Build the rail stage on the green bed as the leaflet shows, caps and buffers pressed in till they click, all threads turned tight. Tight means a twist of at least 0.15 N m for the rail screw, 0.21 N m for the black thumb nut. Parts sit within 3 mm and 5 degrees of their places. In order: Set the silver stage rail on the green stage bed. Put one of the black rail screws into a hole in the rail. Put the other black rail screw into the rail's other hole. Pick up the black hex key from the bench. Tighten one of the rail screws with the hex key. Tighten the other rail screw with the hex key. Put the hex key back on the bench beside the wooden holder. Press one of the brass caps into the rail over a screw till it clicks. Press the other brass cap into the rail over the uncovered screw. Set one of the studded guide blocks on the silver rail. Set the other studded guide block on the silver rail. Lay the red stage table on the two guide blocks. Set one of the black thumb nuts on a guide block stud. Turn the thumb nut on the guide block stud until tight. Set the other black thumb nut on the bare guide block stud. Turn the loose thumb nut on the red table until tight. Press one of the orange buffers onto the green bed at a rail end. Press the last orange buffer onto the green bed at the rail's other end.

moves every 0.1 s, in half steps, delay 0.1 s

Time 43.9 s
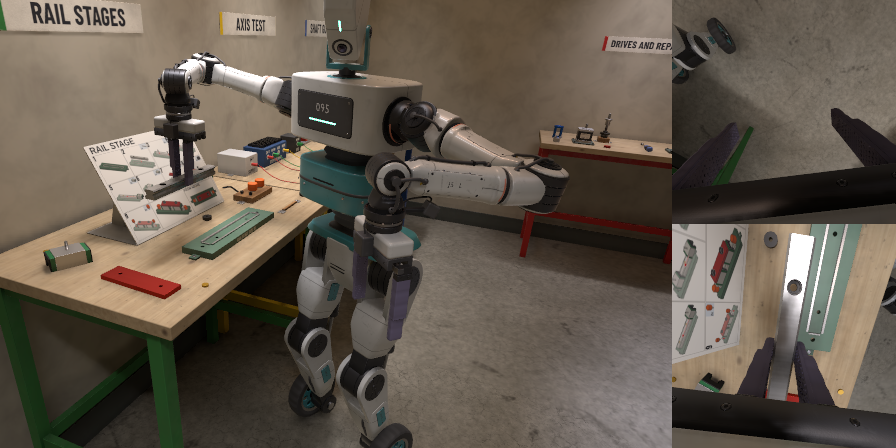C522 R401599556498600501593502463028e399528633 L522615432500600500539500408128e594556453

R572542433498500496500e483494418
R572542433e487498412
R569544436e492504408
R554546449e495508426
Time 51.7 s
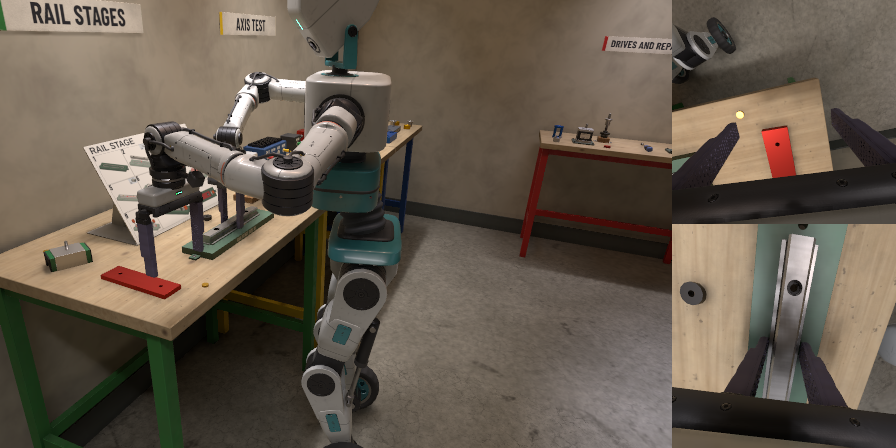C522 R427636579500600500593500464044e438542649 L418616478500600500457500410128e481556438

R501452517500500500480
R502464547
R501478575e524474566
R502490597
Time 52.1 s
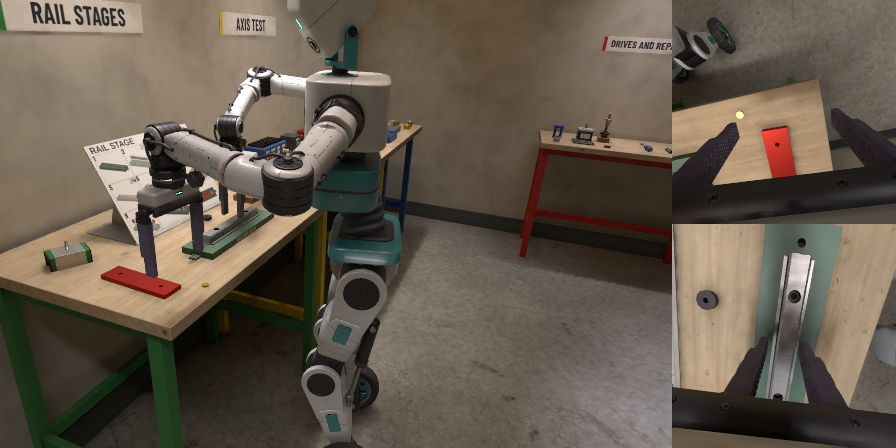C522 R427629582500600500593500464044e440537654 L418616477500600500457500410128e481556438

R502496608
R503498610
R502498608
R502498608e560496575
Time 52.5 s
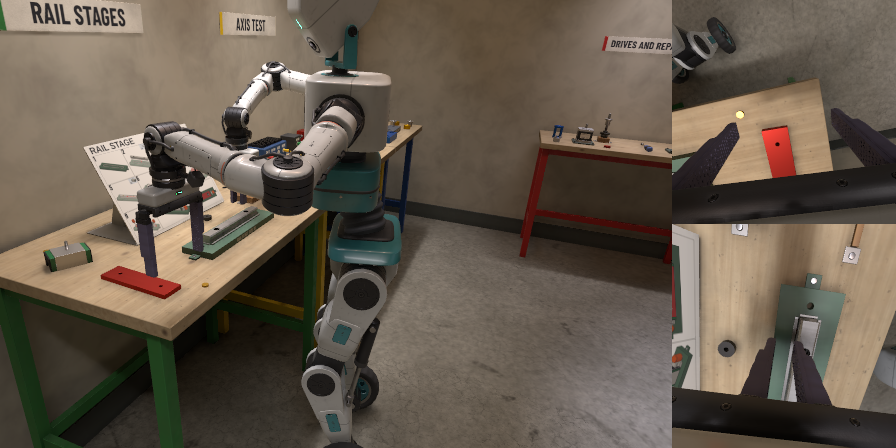C522 R428626607500600499593500463024e450535675 L418615478500600500457500410128e481556438

R502496608e567494572
R502498608502502499500e572498567
R502498608e573504560
R500498608e575506553
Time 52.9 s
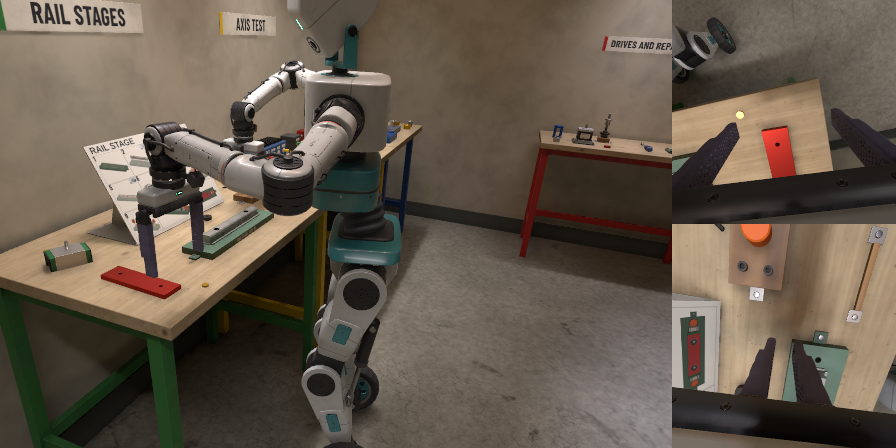C522 R429626630500600499593500463024e466534692 L418616478500600500457500410128e481556438

R501506595e566512544
R501514574e547512528
R500518546e523508512
R500520520e509506505
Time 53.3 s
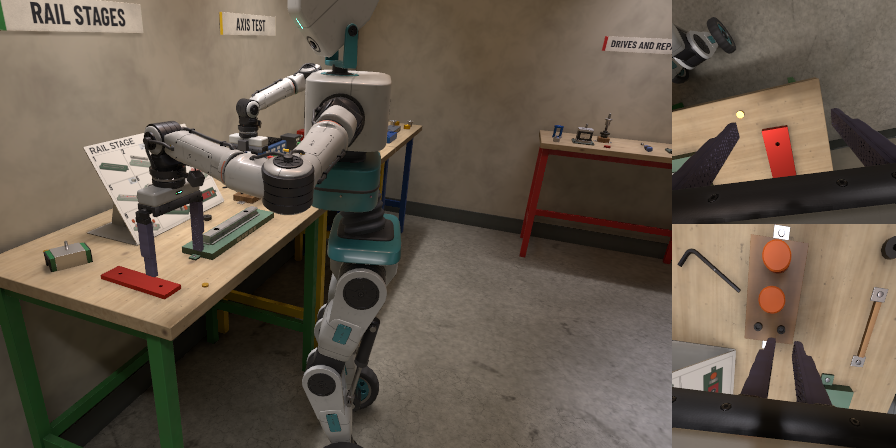C522 R429627651500600499593500463024e480536701 L418615478500600500457500410128e482556438

R500516504
hold
hold
hold
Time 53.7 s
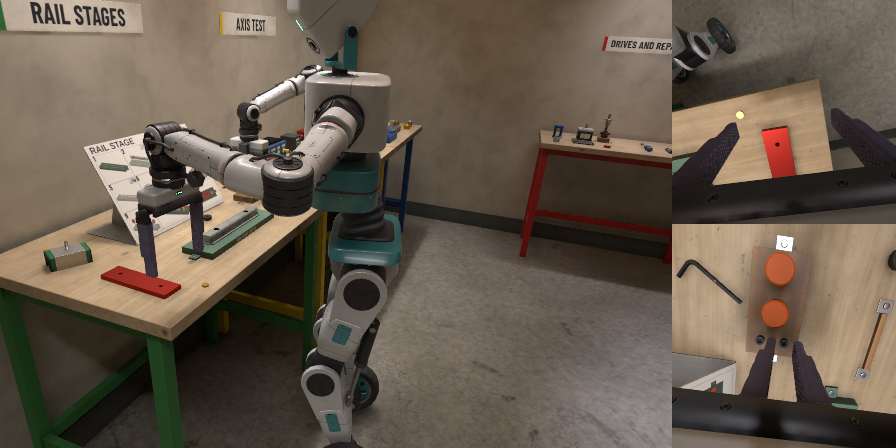C522 R429630654500600500593500463024e481538702 L418615478500600500457500410128e481557438

R501520497
R501538497
R499528498
hold
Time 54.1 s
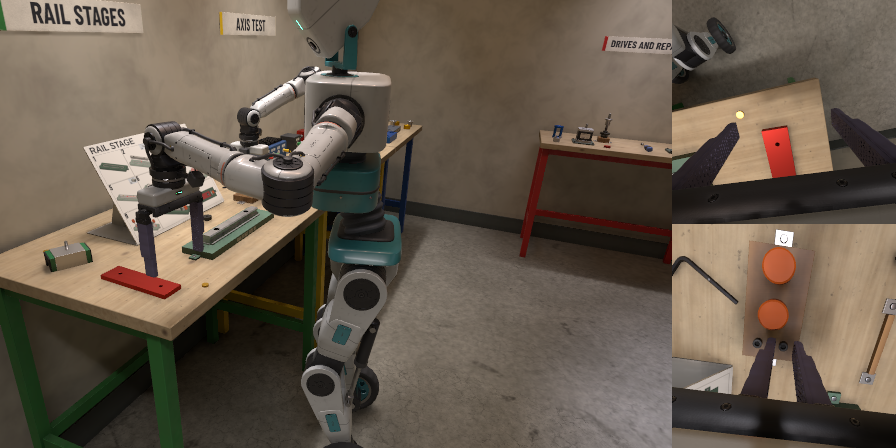C522 R429635653501600500593500463024e480539701 L418615478500600500457500410128e481557438

hold
hold
R501500502500500500476
hold
hold
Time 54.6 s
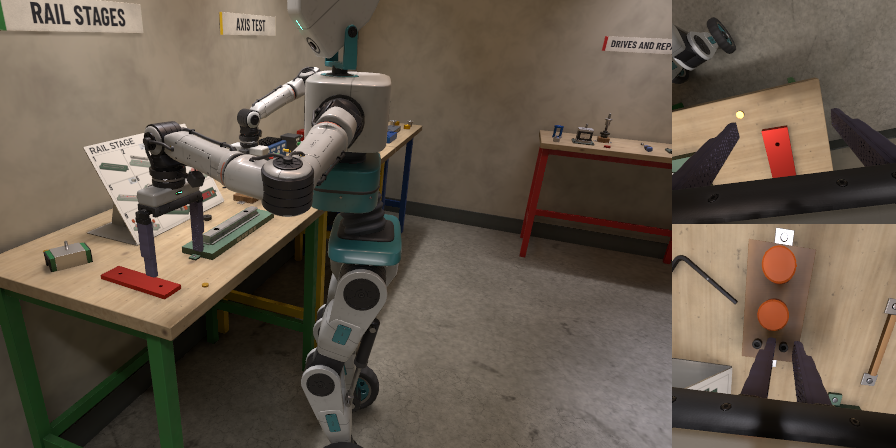C522 R429636653500600500593500463024e479539701 L418615478500600500457500410128e481557438

hold
hold
hold
R500488500
R500466500
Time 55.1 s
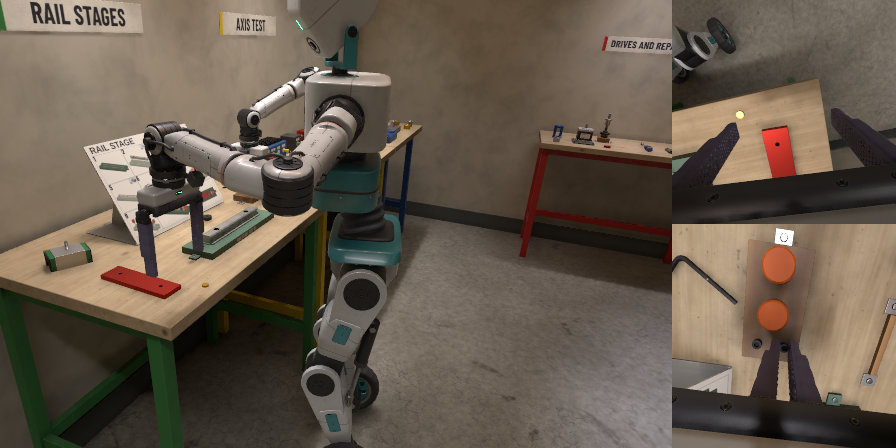C522 R429635653500600500593500463012e479539701 L418615478500600500457500410128e481557438

R500456489
R504460472500498500500
R505470455500490500500
R506480441500476500500e465484480
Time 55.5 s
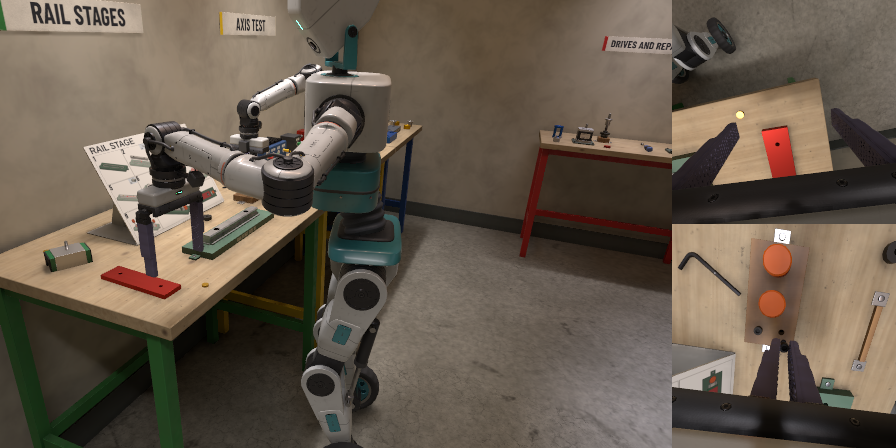C522 R429627649500600500593500464012e480537701 L418615478500600500457500410128e481557438

R506486428500468500500e453480470
R510486415500466500500e444482461
R510484407500464500500e439486452
R509482403497464499500e438486446
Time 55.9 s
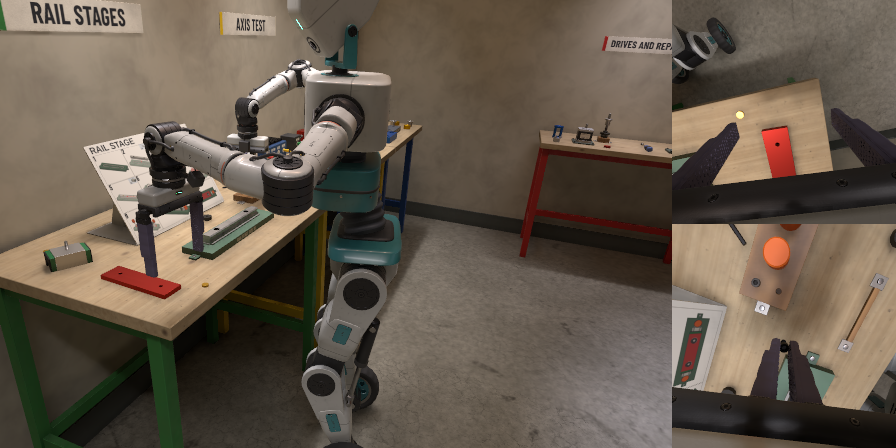C522 R431623632500600501599500487012e470533695 L418616478500600500457500410128e481556438

R511484402497466499500
R510484407498466501500
R511486413500464500500
R509488423499464498500
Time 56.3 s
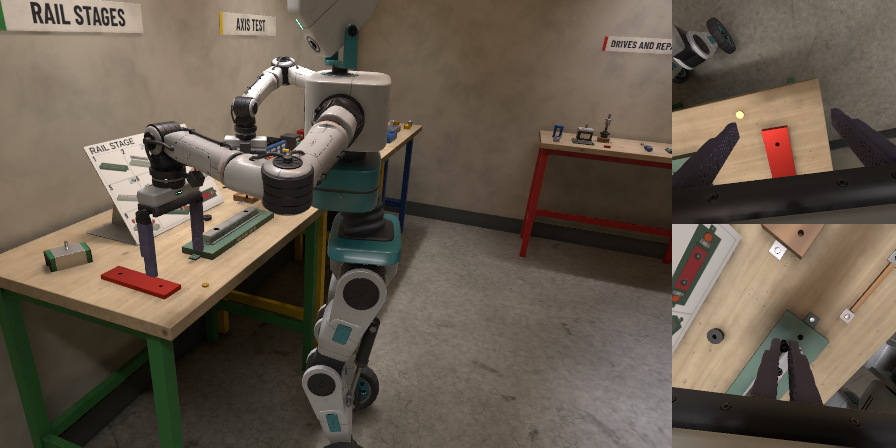C522 R433619611500600500599500515012e456530681 L418615478500600500457500410128e481556438

R506496437497474499500
R505506450498488501500e475498456
R504514468498496501500
R501518487
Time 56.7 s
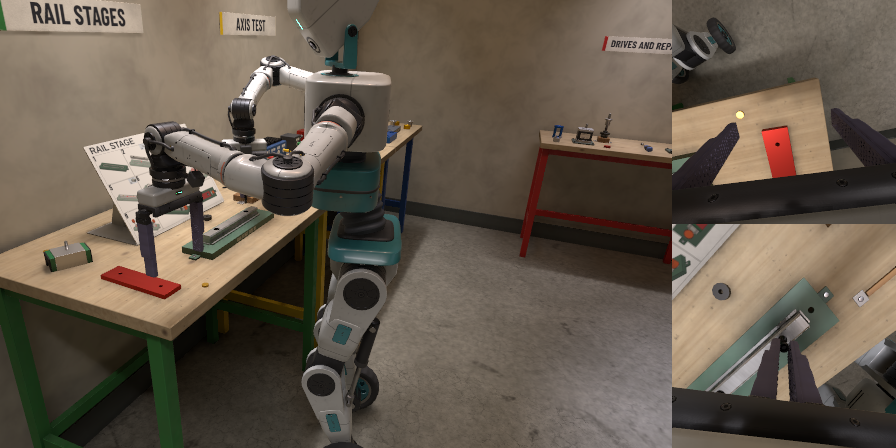C522 R435620598500600500595500531012e448530670 L418616478500600500457500410128e481556438

R499516498
hold
hold
hold
R500514500
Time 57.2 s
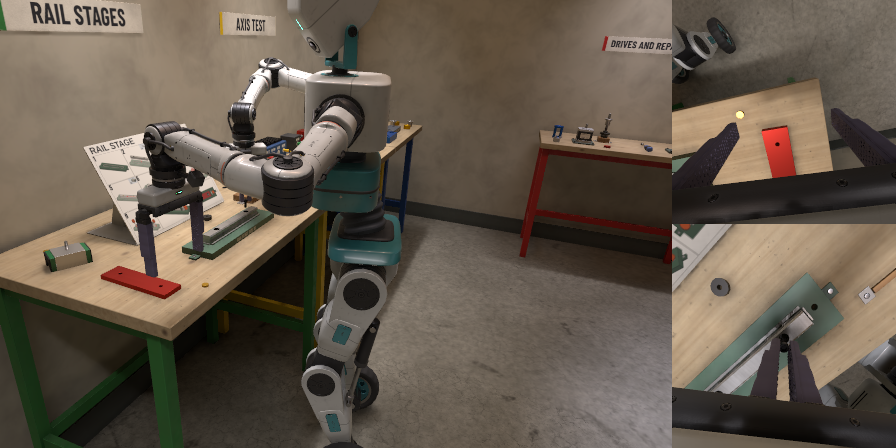C522 R435622597500600500595500531012e447531668 L418615478500600500457500410128e481556438

R500528500
R501528502
R500520500
R502518499
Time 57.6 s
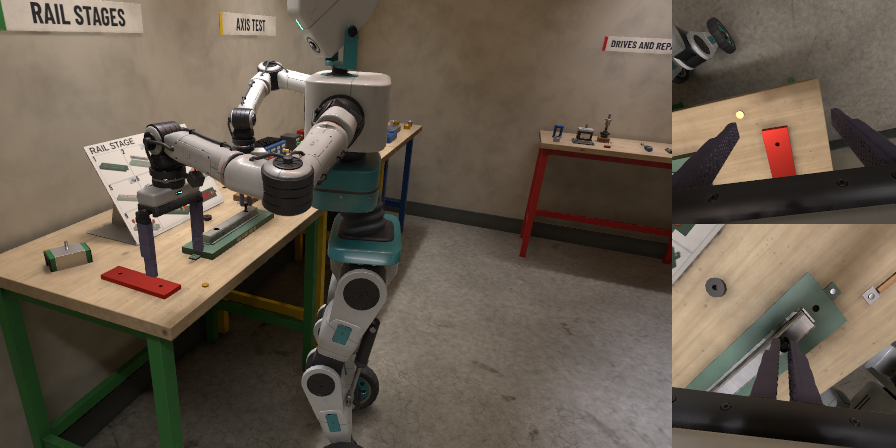C522 R435626597500600500595500531012e446534668 L418615478500600500457500410128e481556438

R500518500
R500510500
R500502500
R500500500
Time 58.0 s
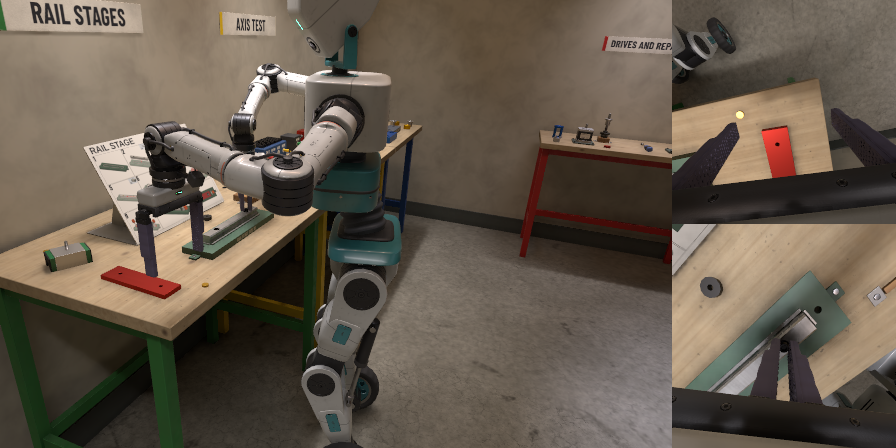C522 R435630597500600500595500531012e446536667 L418615478500600500457500410128e481556438

hold
hold
R500504500
R500508500500500500510
R500506500500500500508
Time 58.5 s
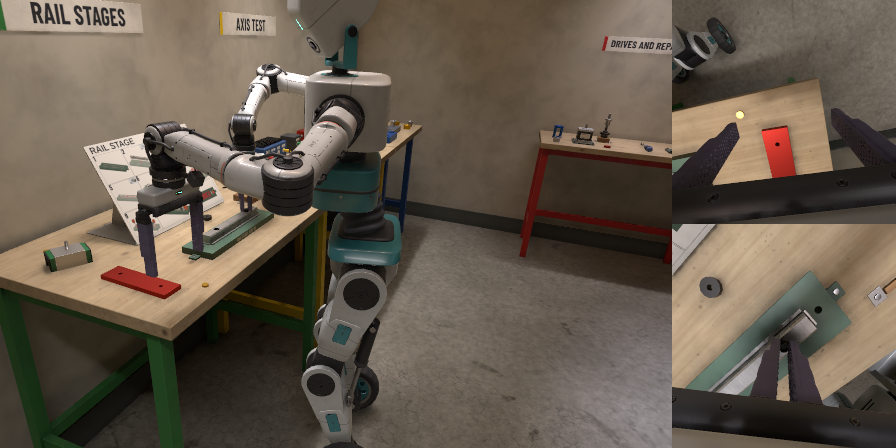C522 R435631597500600500595500531012e446536667 L418615478500600500457500410128e481556438

hold
hold
R498498501
R496480510
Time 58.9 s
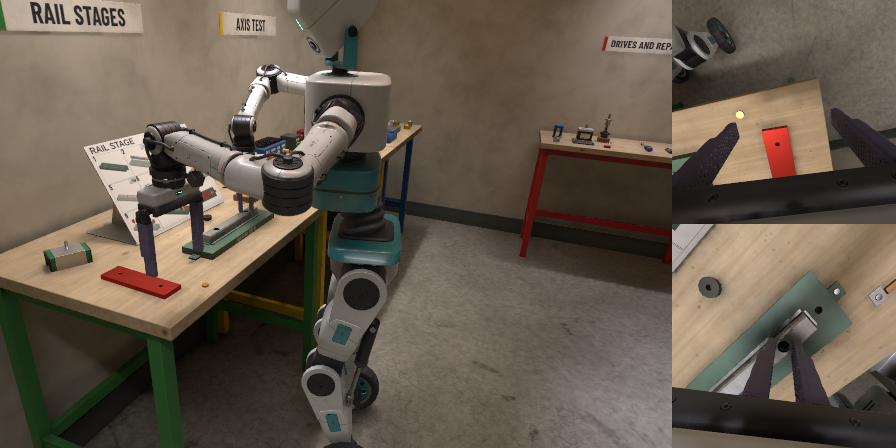C522 R435631597500600500595500531020e445537667 L418615478500600500457500410128e481556438

R494464522500502500504
R490472543500512500500
R486490565500524500500e534486549
R481498584502532499500
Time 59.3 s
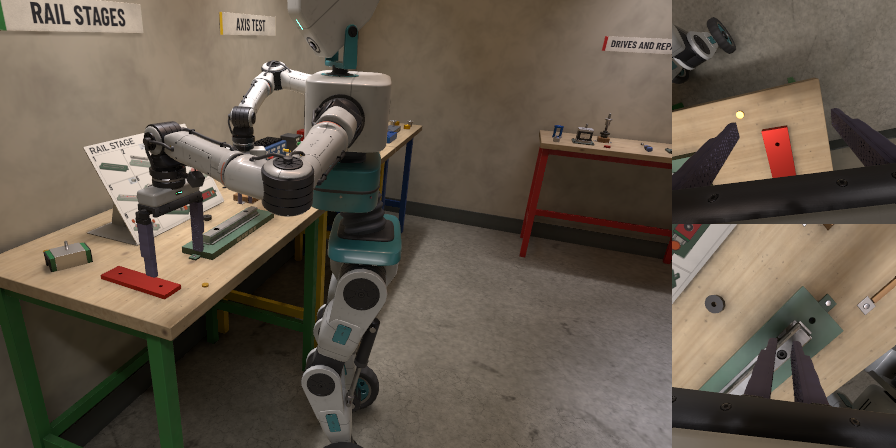C522 R433626605500600500597500525024e449534672 L418615478500600500457500410128e481556438

R476498597500536500500
R475500604500536500500
R475500606502536499500
R473500607502536499500e559502551
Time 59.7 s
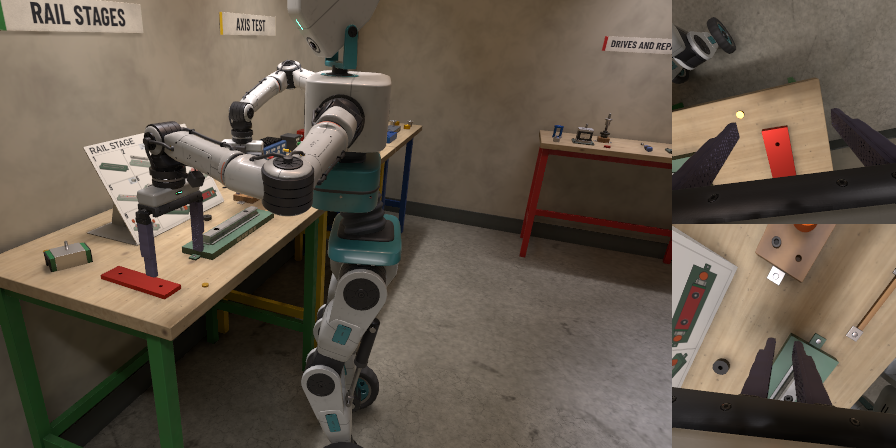C522 R428625626500600499600500498024e461534687 L418615478500600500457500410128e481556438

R475500604502536499500e555500544
R477502594501536502500e550504535
R480504582503534501500
R484510565502524499500
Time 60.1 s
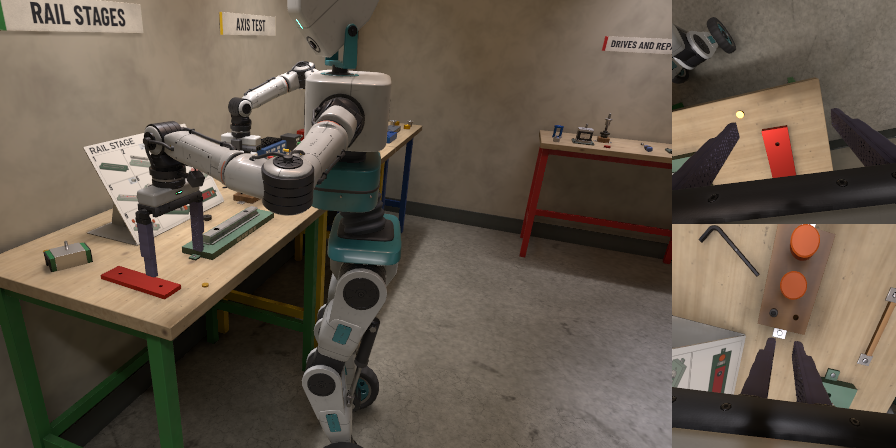C522 R423626648500600499595500470024e473535697 L418615478500600500457500410128e482556438

R487518547
R493522525501502502500
R499520507
R500510500
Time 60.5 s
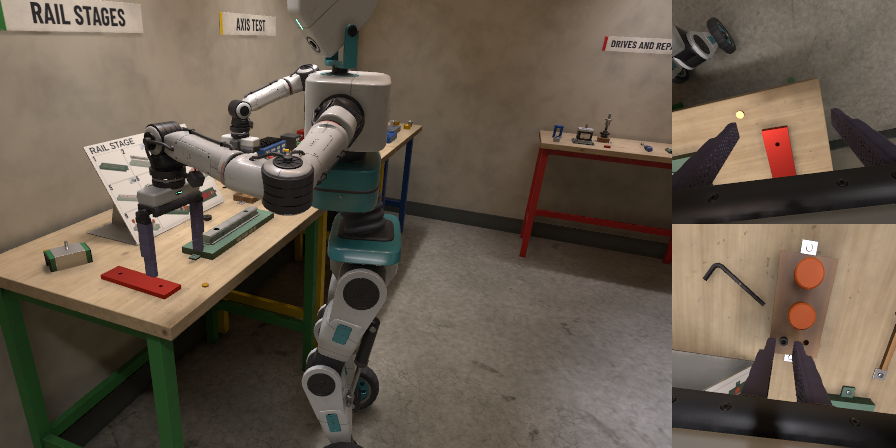C522 R421630657500600500593500463024e477537700 L418615478500600500457500410128e481556438

hold
hold
R500520500
R499538498
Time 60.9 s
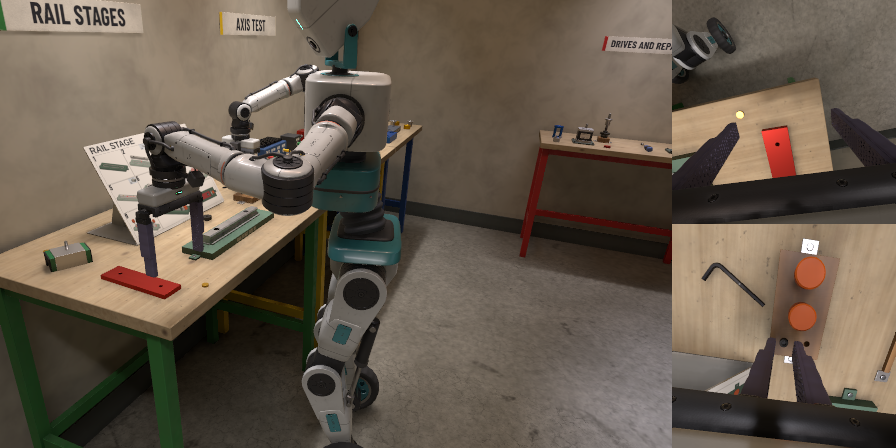C522 R420631657499600500593501463024e477538700 L418615478500600500457500410128e481556438

R500528500
R500508500
hold
hold
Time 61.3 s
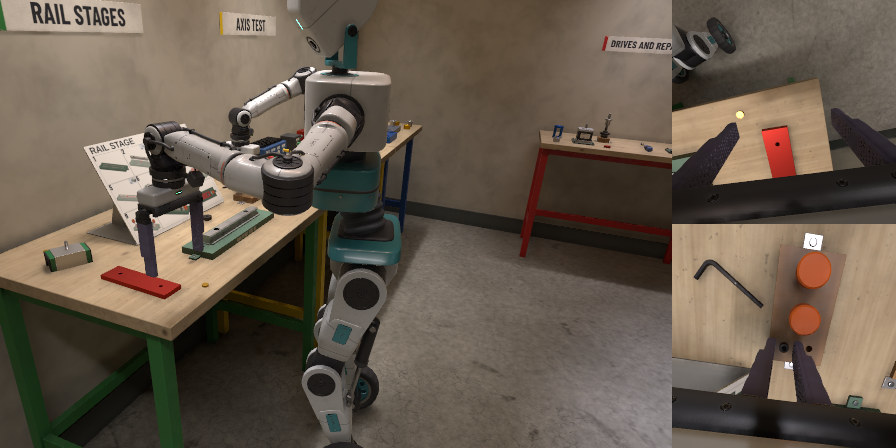C522 R421636657499600500593500463024e476540699 L418615478500600500457500410128e481556438

R500500500500500500476
hold
hold
hold
R500496500
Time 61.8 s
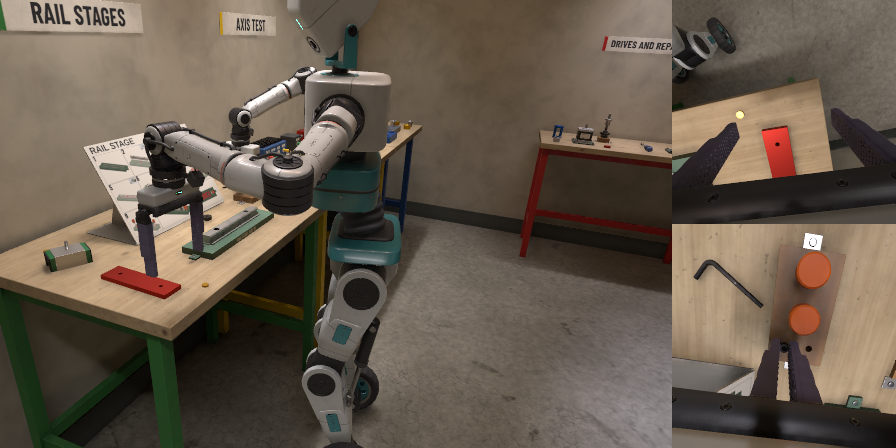C522 R421636657499600500593500463012e476540699 L418615478500600500457500410128e481556438

R500476500
R500458496e504480500
R500458474499498498500
R500466448501492497500
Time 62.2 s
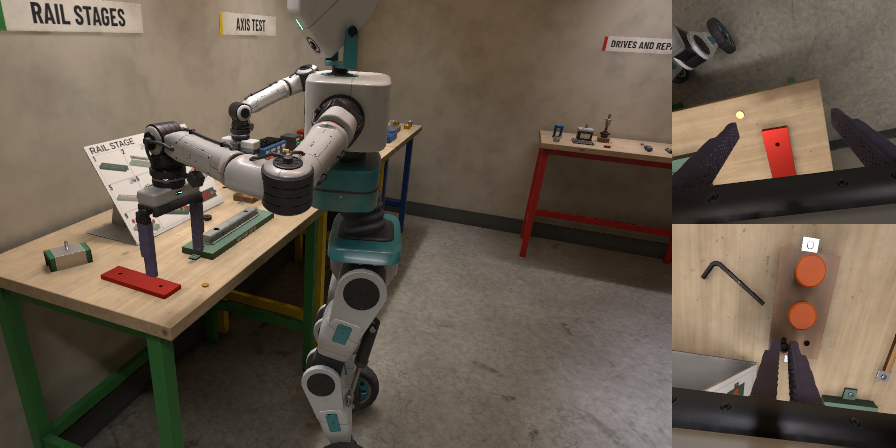C522 R421630656499600500593501463012e477537699 L418615478500600500457500410128e481556438

R499476420502484499500
R499484400500478500500
R501490393498476501500e440486451
R502490391498476501500e436488440
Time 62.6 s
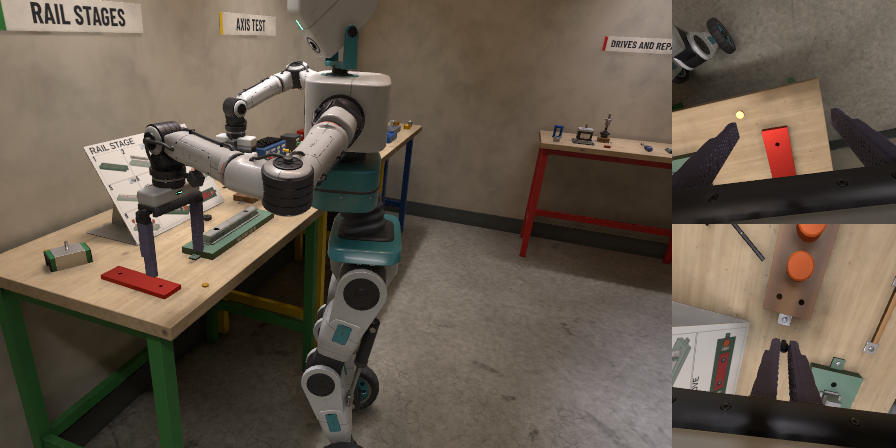C522 R420625637500600501597500476012e468535693 L418615478500600500457500410128e481557438

R500490392500476500500e439488437
R501490393497478499500e443490431
R498488392497478499500
R501488393498478501500
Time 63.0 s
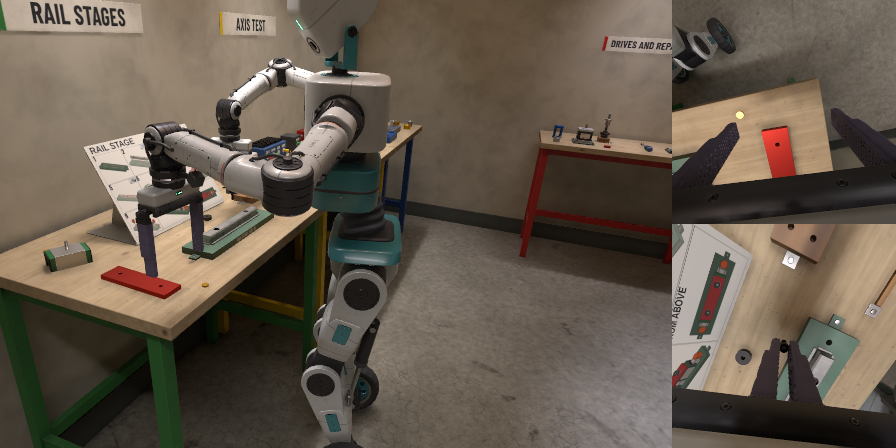C522 R420622613500600500600500493012e454532679 L418616478500600500457500410128e481557438

R501490393498478501500
R498488392498478501500
R501488393500478500500e465496406
R501490393500478500500e472496408
